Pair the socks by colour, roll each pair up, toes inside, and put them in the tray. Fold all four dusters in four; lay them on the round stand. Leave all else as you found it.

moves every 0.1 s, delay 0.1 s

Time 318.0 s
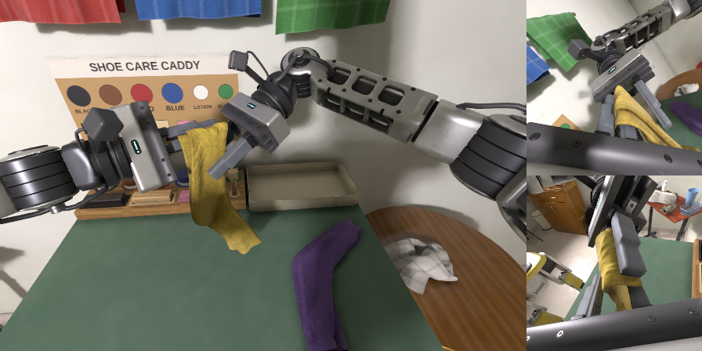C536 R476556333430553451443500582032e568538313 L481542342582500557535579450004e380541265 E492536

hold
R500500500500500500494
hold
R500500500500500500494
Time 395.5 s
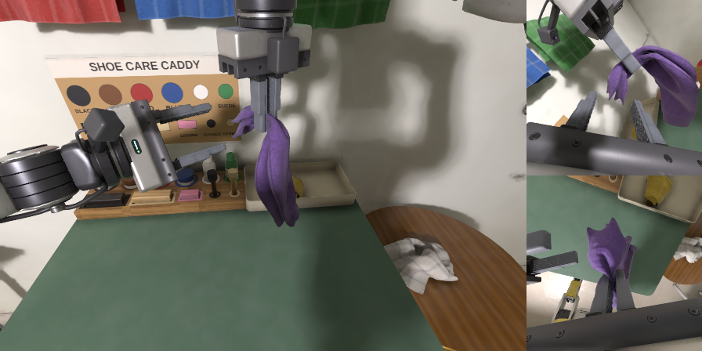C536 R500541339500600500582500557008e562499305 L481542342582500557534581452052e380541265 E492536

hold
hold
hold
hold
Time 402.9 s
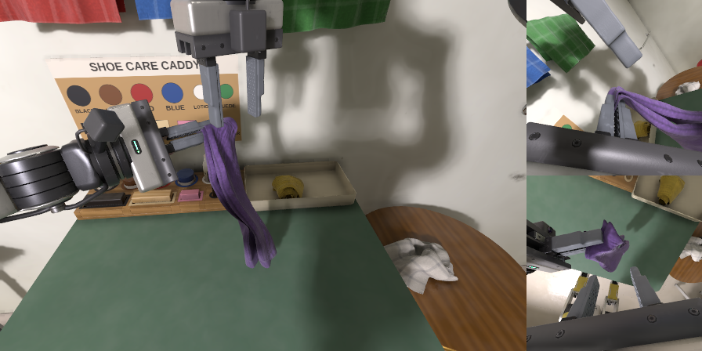C536 R490533333500600500580501560062e554494304 L481542342582500557534581452004e380541265 E492536

R511497511500486500500
R510500510500484500500
R509500509500483500500
R509500509501484500500 L500500500
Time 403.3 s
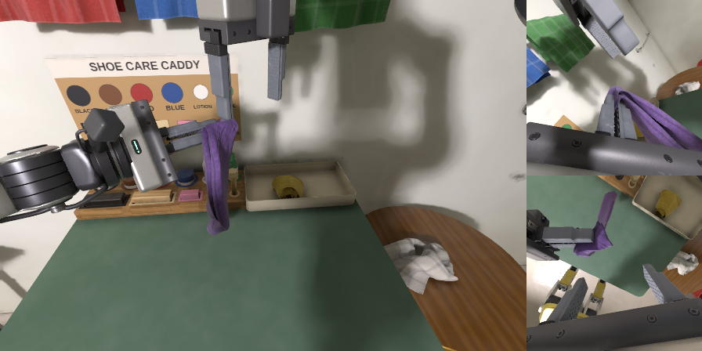C536 R495532337500600499566501575085e557495304 L481542342582500557534581452004e380541265 E492536

R508501509501484500500
R507501509500484500500
R505500509500484500500
R504500508500484500500
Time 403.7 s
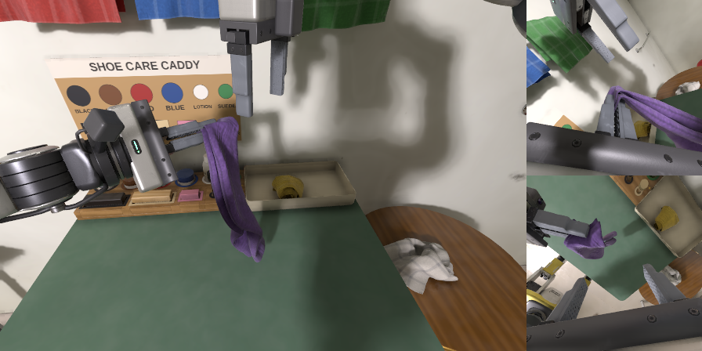C536 R499532341499600500545500589085e558497305 L481542342582500557534581452004e380541265 E492536

R504500508500484500500
R503500508500484500500
R502501507500483500500
R501502507500483499500
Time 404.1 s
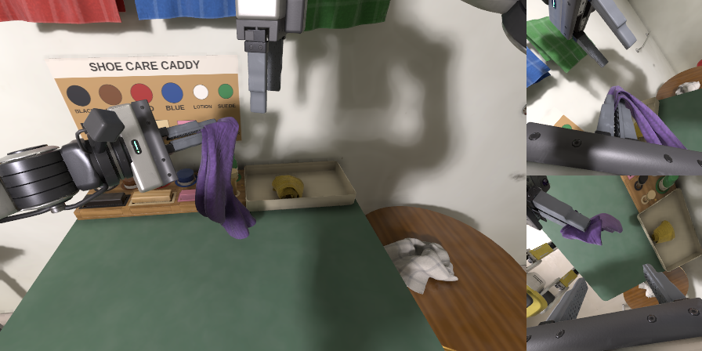C536 R500532344499600500522501598085e558499306 L481542342582500557534581452004e380541265 E492536

R501503508500484500500
R501505508500484500500
R501506508501484500500
R501507507501484500500
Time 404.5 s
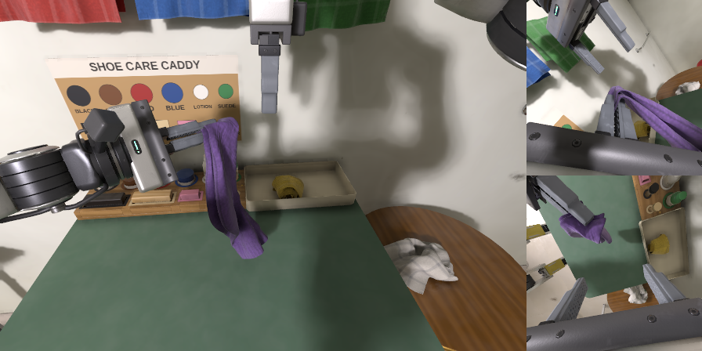C536 R501534348500600499497501600085e556501307 L481542342582500557534581452004e380541265 E492536

R501508507500484500500
R501509508500484500500
R500510508500484500500
R499511507500484500500
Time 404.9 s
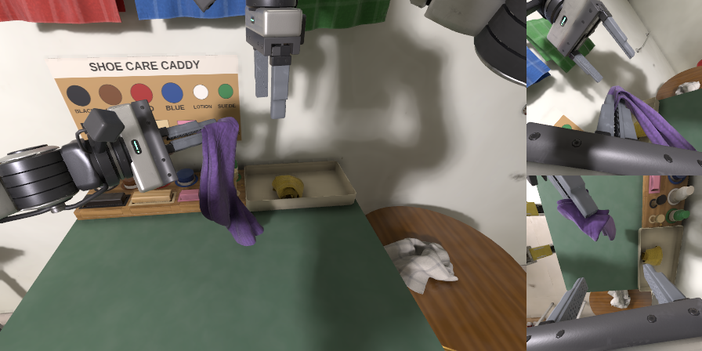C536 R501537351500600500473500596085e555503308 L481542342582500557534581452004e380541265 E492536

R499511507500484500500
R499511507500484500500
R499511506500486500500
R499509505500489500500
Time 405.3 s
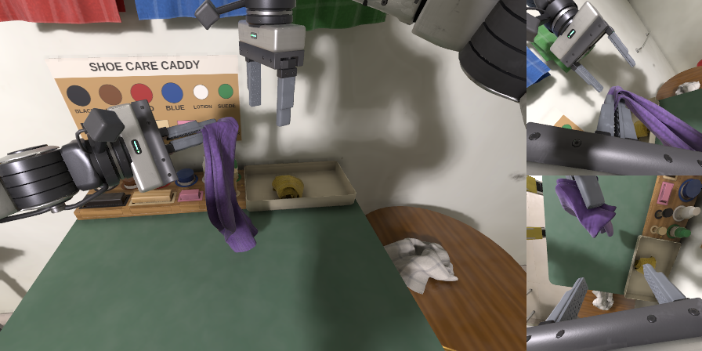C536 R501542354500600500451500587085e554506309 L481542342582500557534581452004e380541265 E492536

R499506504500492500500
R499503502500496500500
R500501501
hold
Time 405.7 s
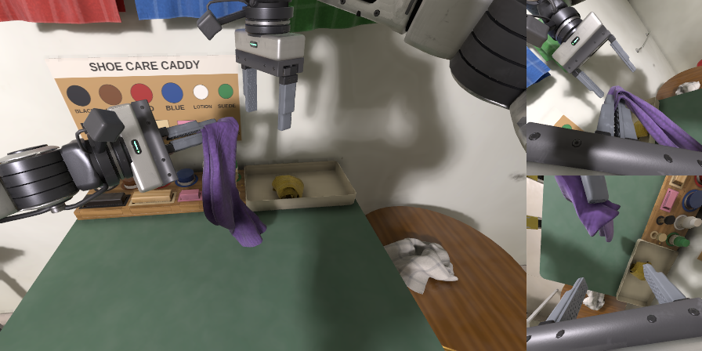C536 R500544355500600500442500582085e553508310 L481542342582500557534581452004e380541265 E492536

hold
hold
hold
hold
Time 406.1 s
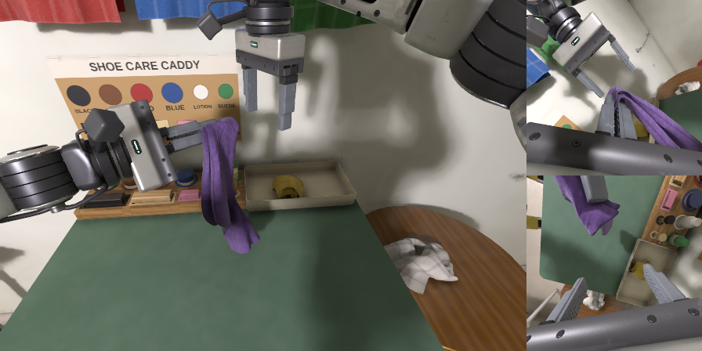C536 R500544355500600500442500582085e553508310 L481542342582500557534581452004e380541265 E492536

hold
hold
hold
hold
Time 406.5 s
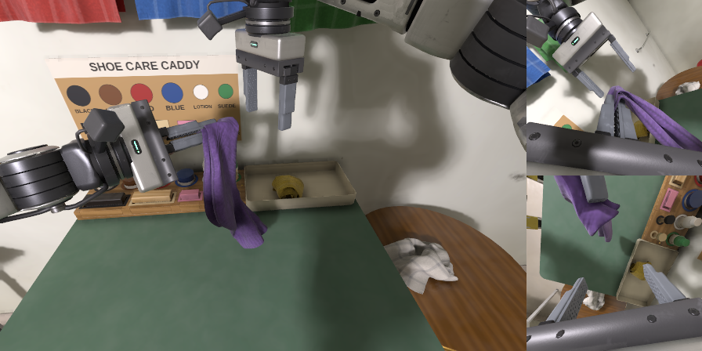C536 R500544355500600500442500582085e553508310 L481542342582500557534581452004e380541265 E492536

hold
hold
hold
hold
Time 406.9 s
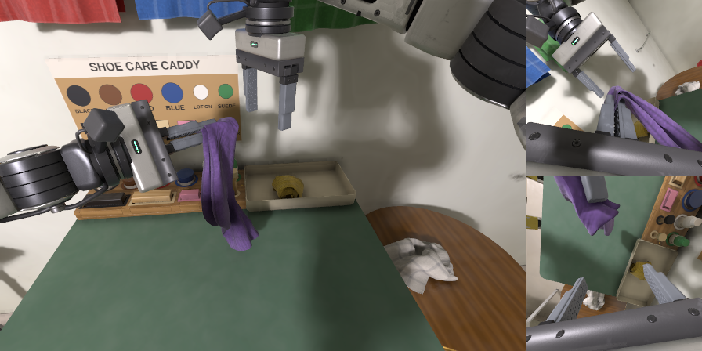C536 R500544355500600500443500582085e553508310 L481542342582500557534581452004e380541265 E492536

hold
hold
hold
hold
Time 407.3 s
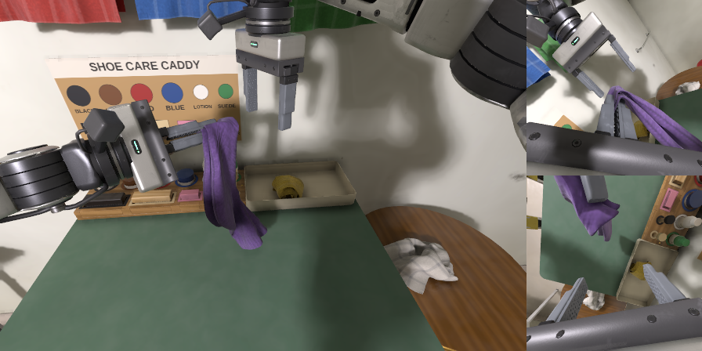C536 R500544355500600500443500582085e553508310 L481542342582500557534581452004e380541265 E492536

hold
hold
hold
hold
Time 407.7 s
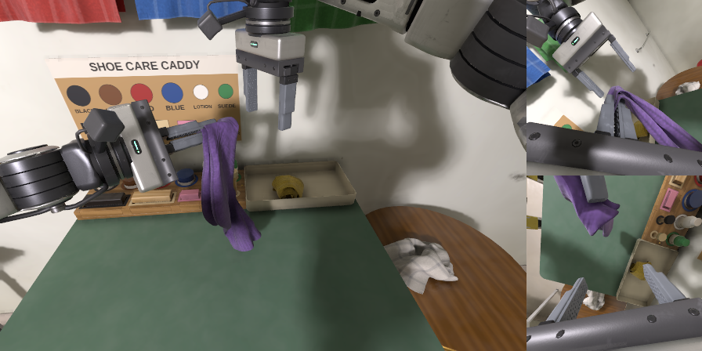C536 R500544355500600500443500582085e553508310 L481542342582500557534581452004e380541265 E492536

hold
hold
hold
hold
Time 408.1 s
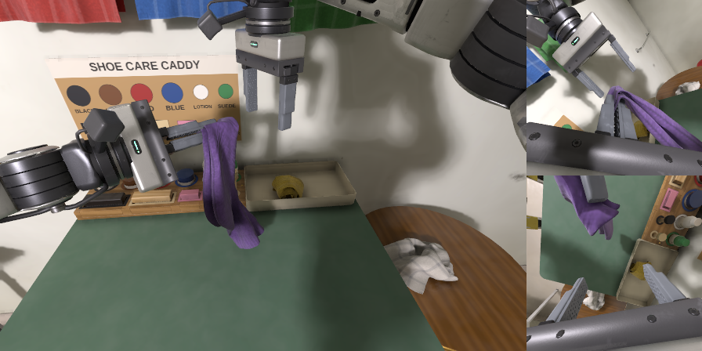C536 R500544355500600500443500582085e553508310 L481542342582500557534581452004e380541265 E492536

hold
hold
hold
hold
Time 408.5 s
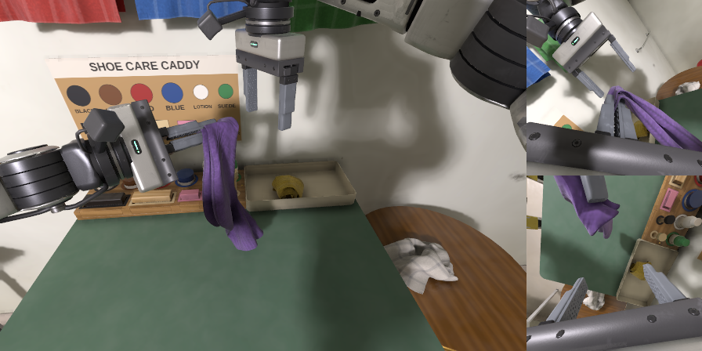C536 R500544355500600500443500582085e553508310 L481542342582500557534581452004e380541265 E492536

hold
hold
hold
hold
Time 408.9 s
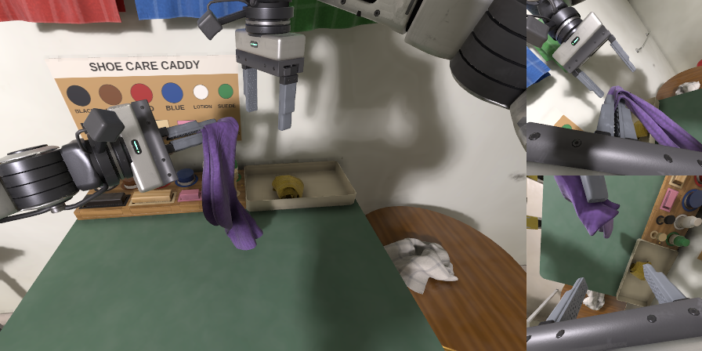C536 R500544355500600500443500582085e553508310 L481542342582500557534581452004e380541265 E492536

hold
hold
L500500500494500495500
L500500500487500491500
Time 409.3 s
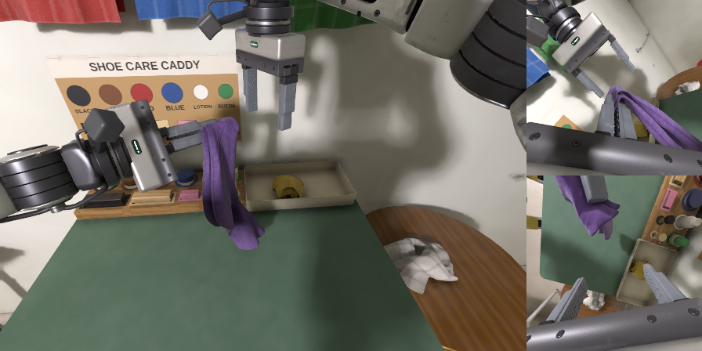C536 R500544355500600500443500582085e553508310 L481542342582500557535580451004e380541265 E492536

L500500500480500486500
L500500500474500482500
L500500500472500480500
L500500500472500480500
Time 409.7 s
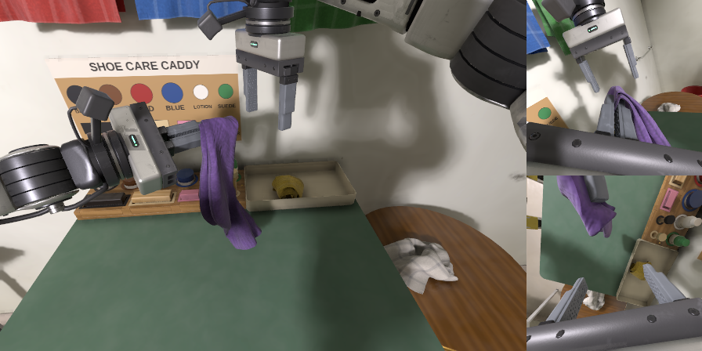C536 R500544355500600500443500582085e553508310 L481542342582500557550550429004e380541265 E492536

L500500500472500480500
L500500500472500480500
L500500500472500480500
L500500500472500480500
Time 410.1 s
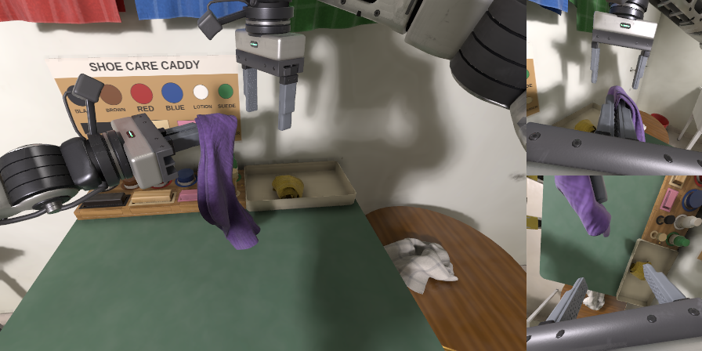C536 R500544355500600500443500582085e553508310 L481542342582500557557500418004e380541265 E492536

L500500500472500480500
L500500500472500480500
L500500500472500480500
L500500500472500480500
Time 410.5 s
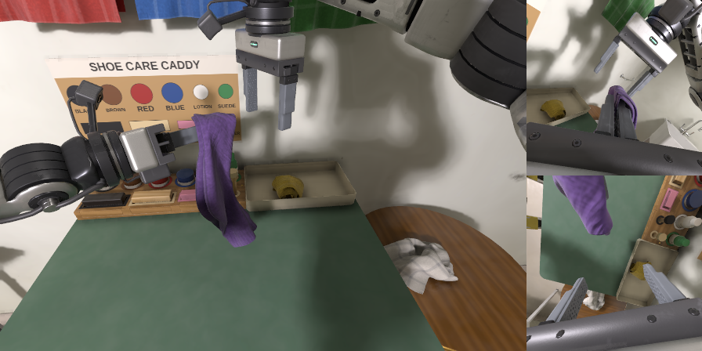C536 R500544355500600500443500582085e553508310 L481542342582500557550450429004e380541265 E492536

L500500500472500480500
L500499500472500480500
L500499500472500480500
L500500500472500480500
